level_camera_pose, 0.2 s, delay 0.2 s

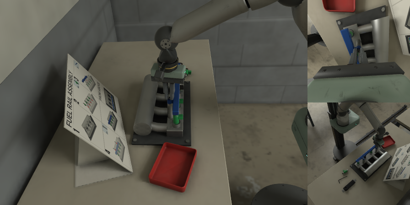R 11 581 747, 0 100 0, -97 -1 26, 9. Camera 729, -5 63 77, 100 8 0
R503645437500600500403499526009

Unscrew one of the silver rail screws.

R503645437500600500423500436000
